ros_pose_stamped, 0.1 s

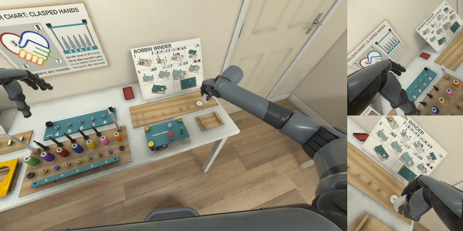R 664 -231 106, 0 0 -100, 97 24 0, 24, tips 17 28 123, 25 67 125, 6 69 125, -14 43 56. L 480 399 324, 0 1 -100, -100 -1 0, 96, tips 17 13 122, 29 -106 123, 6 -107 125, -18 -107 121. Base. Head -5 52. Camera 125 -7 645, 61 -5 -79, -9 -100 0
right_pose: {position: {x: 0.6636, y: -0.2308, z: 0.1060}, orientation: {x: -0.616, y: -0.788, z: 0.001, w: 0.002}}
right_gripper: {position: 0.0240}
right_thumb: {thumb_x: 0.0170, thumb_y: 0.0275, thumb_z: 0.1230}
right_index: {index_x: 0.0254, index_y: 0.0673, index_z: 0.1246}
right_middle: {middle_x: 0.0056, middle_y: 0.0687, middle_z: 0.1246}
right_ring: {ring_x: -0.0135, ring_y: 0.0428, ring_z: 0.0565}
left_pose: {position: {x: 0.4797, y: 0.3994, z: 0.3242}, orientation: {x: -0.709, y: 0.705, z: 0.003, w: 0.003}}
left_gripper: {position: 0.0960}
left_thumb: {thumb_x: 0.0169, thumb_y: 0.0126, thumb_z: 0.1220}
left_index: {index_x: 0.0291, index_y: -0.1060, index_z: 0.1235}
left_middle: {middle_x: 0.0056, middle_y: -0.1069, middle_z: 0.1246}
left_ring: {ring_x: -0.0180, ring_y: -0.1070, ring_z: 0.1210}
base: {forward: 0.0000, left: 0.0000, turn_left: 0.000}
head: {pan: -0.086, tilt: 0.906}

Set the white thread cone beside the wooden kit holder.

right_pose: {position: {x: 0.7004, y: -0.2610, z: 0.0878}, orientation: {x: -0.616, y: -0.788, z: -0.001, w: -0.002}}
right_gripper: {position: 0.0094}
right_thumb: {thumb_x: 0.0251, thumb_y: 0.0736, thumb_z: 0.0980}
right_index: {index_x: 0.0234, index_y: 0.0403, index_z: 0.1136}
right_middle: {middle_x: 0.0056, middle_y: 0.0435, middle_z: 0.1122}
right_ring: {ring_x: -0.0135, ring_y: 0.0430, ring_z: 0.0562}
left_pose: {position: {x: 0.4796, y: 0.3997, z: 0.3241}, orientation: {x: -0.709, y: 0.705, z: 0.003, w: 0.002}}
head: {pan: -0.088, tilt: 0.905}
